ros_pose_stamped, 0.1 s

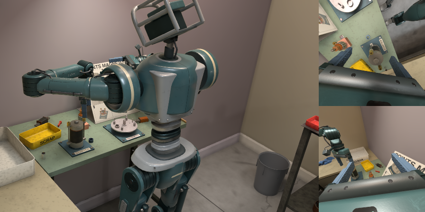R 528 -99 1145, 27 96 -7, 96 -27 6, 110. L 383 147 1020, -3 -5 -100, -78 63 -1, 110. Base. Camera -1000 974 1891, 65 -61 -46, -64 -76 11
right_pose: {position: {x: 0.5276, y: -0.0990, z: 1.1449}, orientation: {x: -0.571, y: -0.457, z: -0.556, w: 0.395}}
right_gripper: {position: 0.1100}
left_pose: {position: {x: 0.3834, y: 0.1470, z: 1.0198}, orientation: {x: 0.429, y: -0.903, z: 0.018, w: 0.023}}
left_gripper: {position: 0.1100}
base: {forward: 0.0000, left: 0.0000, turn_left: 0.000}

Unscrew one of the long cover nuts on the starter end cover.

right_pose: {position: {x: 0.5274, y: -0.0990, z: 1.1451}, orientation: {x: -0.571, y: -0.458, z: -0.556, w: 0.395}}
left_pose: {position: {x: 0.3889, y: 0.1524, z: 1.0218}, orientation: {x: 0.412, y: -0.911, z: 0.002, w: 0.000}}
base: {forward: -0.0001, left: 0.0000, turn_left: 0.000}
